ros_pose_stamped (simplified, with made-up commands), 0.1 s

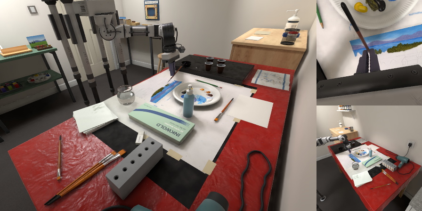R 759 34 74, 15 0 -99, 8 -100 1, 5. Base. Camera 1240 -641 417, -55 61 -56, 76 64 -4
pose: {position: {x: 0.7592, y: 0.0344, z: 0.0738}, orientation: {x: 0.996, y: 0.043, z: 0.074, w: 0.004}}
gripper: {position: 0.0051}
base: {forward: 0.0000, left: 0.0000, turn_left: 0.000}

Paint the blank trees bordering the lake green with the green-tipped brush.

pose: {position: {x: 0.7704, y: 0.0343, z: 0.0658}, orientation: {x: 0.996, y: 0.043, z: 0.074, w: 0.004}}
gripper: {position: 0.0000}
base: {forward: 0.0002, left: 0.0000, turn_left: 0.000}
